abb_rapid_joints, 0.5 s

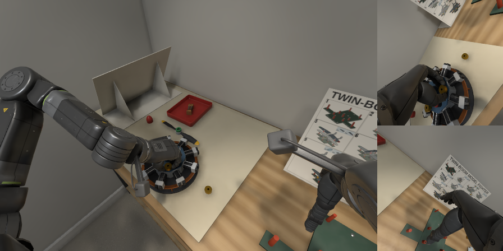R joints 113 49 -66 103 -103 99 -131, 528 -231 1074, 0 0 -100, 100 0 0, 96, tips 15 -12 123, 21 106 124, 4 106 125, -13 107 122, -28 104 102. L joints 134 40 -109 130 73 -75 70, 444 120 941, 8 23 -97, -95 32 0, 19, tips 14 -28 125, 24 -62 126, 7 -63 126, -10 -41 66, -22 -39 59. Torso joints 179. Base. Camera 282 -162 1398, 51 53 -68, 67 -74 -8
T_ROB_R: MoveAbsJ [113.4,49.4,-66.3,102.6,-103.5,98.5,-130.9], vmax, fine, tool0;
T_ROB_R: g_MoveTo 96.0;
T_ROB_R: Set_thumb [14.9,-12.0,123.1];
T_ROB_R: Set_index [21.1,105.6,124.2];
T_ROB_R: Set_middle [3.9,106.3,125.3];
T_ROB_R: Set_ring [-12.5,106.7,121.6];
T_ROB_R: Set_little [-28.1,104.4,102.2];
T_ROB_L: MoveAbsJ [134.3,39.5,-109.0,129.9,72.7,-74.8,70.0], vmax, fine, tool0;
T_ROB_L: g_MoveTo 19.0;
T_ROB_L: Set_thumb [14.1,-28.4,125.3];
T_ROB_L: Set_index [23.8,-61.7,125.6];
T_ROB_L: Set_middle [6.6,-63.1,125.6];
T_ROB_L: Set_ring [-10.0,-40.5,65.7];
T_ROB_L: Set_little [-21.6,-38.9,59.3];
Set_torso [179.1];
Set_base [0.0,0.0,0.0];

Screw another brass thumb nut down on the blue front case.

T_ROB_R: MoveAbsJ [113.5,49.4,-66.3,102.6,-103.4,98.6,-130.9], vmax, fine, tool0;
T_ROB_L: MoveAbsJ [132.9,47.5,-108.1,129.6,76.8,-61.9,42.6], vmax, fine, tool0;
T_ROB_L: g_MoveTo 2.0;
T_ROB_L: Set_thumb [16.2,-43.5,121.0];
T_ROB_L: Set_index [22.9,-56.0,124.4];
T_ROB_L: Set_middle [5.6,-57.3,123.3];
T_ROB_L: Set_ring [-10.0,-40.6,61.8];
T_ROB_L: Set_little [-20.7,-39.4,55.8];
Set_torso [178.1];
